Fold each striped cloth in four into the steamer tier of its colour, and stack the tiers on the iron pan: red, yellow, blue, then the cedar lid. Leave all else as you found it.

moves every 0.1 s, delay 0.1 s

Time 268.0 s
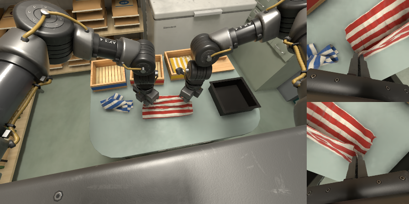C560 R537650338500600500562500579002e588547340 L488650333499600500576500435003e439549320

R500509511500501500500 L499509513
R499509511500501500500 L499509511
R499509510 L499510510
R499509509 L499510510
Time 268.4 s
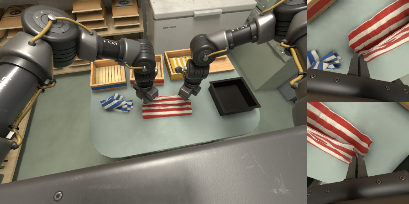C560 R537653342500600500563500578002e587550340 L488653338499600499575500434003e440551320

R499510508 L499510509
R499510508 L499510508
R499511508 L499511508
R500512508 L499512508
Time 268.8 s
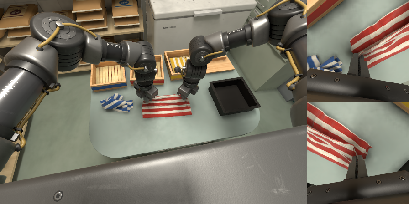C560 R536657345500600500563500578002e586552341 L487657341499600499575500434003e442555320

R500513507 L500512507
R499512507 L499512507
R499511507 L499511507
R499510506 L499511506e502512497
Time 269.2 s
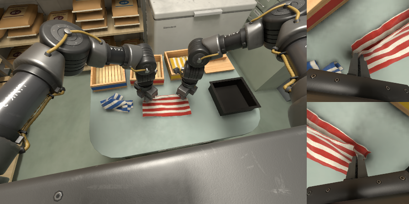C560 R536662348500600500563500578002e584556341 L487662344499600500575500434003e444558319

R500508504 L499509504e502511498
R500506503 L499506503e502508499
hold
R500501501
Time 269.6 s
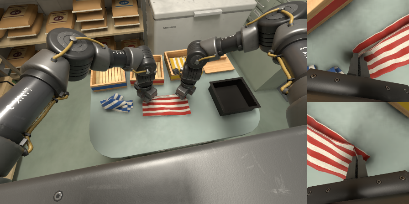C560 R536665350500600500563500578002e584558341 L487665346499600499575500434003e444562318

L500500500
L500500500
hold
R500500500500500499510 L499500501500500500508
R502501502500500499509 L498500502
R503501503500500500512 L496501503500500500517
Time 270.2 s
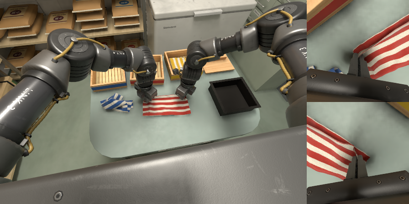C560 R536665350500600500563500578012e583558341 L487665346499600500575500434006e444562318

R503501504 L496501503
R503500504500500500516 L496501503500500500508
R503500504 L496500503
R503500503 L496500503
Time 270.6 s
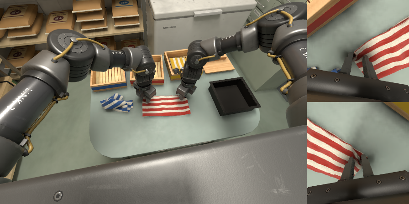C560 R537665352500600500563500578027e584558341 L485666347499600500575500434028e444562318

R502501502
R502500502 L498500502
R503499504 L497499503
R505497507 L495498505
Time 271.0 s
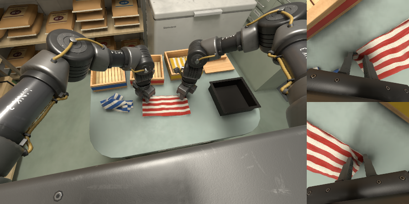C560 R538666353500600500563499578027e584558340 L484666348499600500575500434028e443562318

R507497508 L493497507
R507496508 L492496507
R506496507 L491495507
R504492506500501500500 L492493505
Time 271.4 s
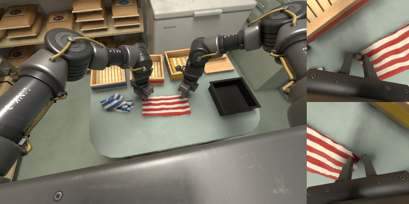C560 R541664355500600500563500578027e586556340 L482665351499600500575500434028e442561319

R503488504500502500500 L493489503
R502483503500503500503e504486500 L494483501500500500503
R502479501500505500500e504484500 L494478500
R501478501499506500504 L493476500500500500504
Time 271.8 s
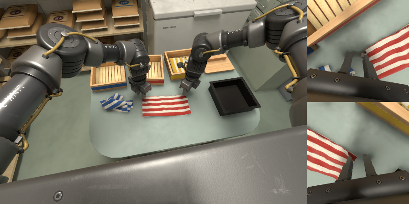C560 R542660357500600500565500576028e587552340 L479660352499600500575500434028e438557320

R500481500499507500500 L493478499
R500487500500507500500 L491481499
R500493499500508500500 L489485498
R500497497500509500500 L484488497500500500503
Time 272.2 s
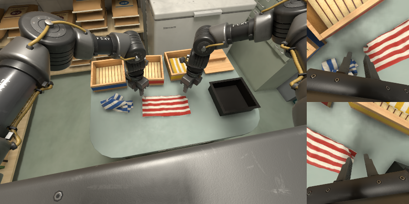C560 R542654357500600500572500570031e589550340 L476653352499600500575500434032e433551320

R499498495499510500500 L480490495500499500500
R499498493500510500503 L476490494500498500500
R499499492500511500500 L474491493500498500500
R499499491500511500504 L471491492500498500503e470488498
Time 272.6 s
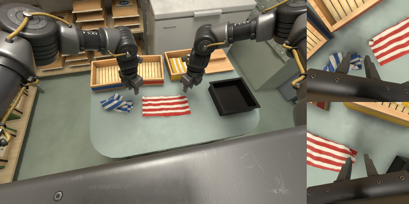C560 R542653355500600500580500560031e590550339 L469649350499600500576500435035e424548320

R499499490500512501500 L469492492500498500500
R499499489500513501500 L467492492500497500500
R499499488499513501500e505501498 L466493491500497500500
R499499488499512501500e503499499 L465493491500497500504
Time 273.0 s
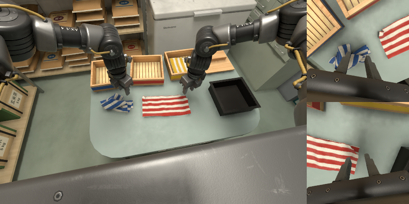C560 R541652352499600500589501546035e592551339 L457645347500600500578501437038e411544318

R499499488500512501500 L466493491500497500500
R499500488500512501503 L467495491499497500500
R499498489500511501500 L470494491499497500500
R499499490500509500500 L473495492500498500503
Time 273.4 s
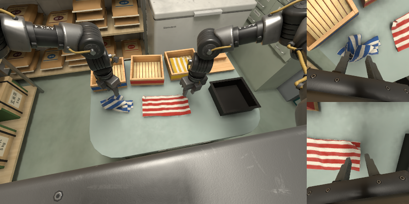C560 R541652347498600499595502532038e594551338 L445643344500600500580500440042e399542315

R499500491500509500500 L475496493500498500500e478492491
R499500492500508500500 L479496495500498500500
R499500493499506501500 L482497496
R500500496500504501500 L489498497500499500500
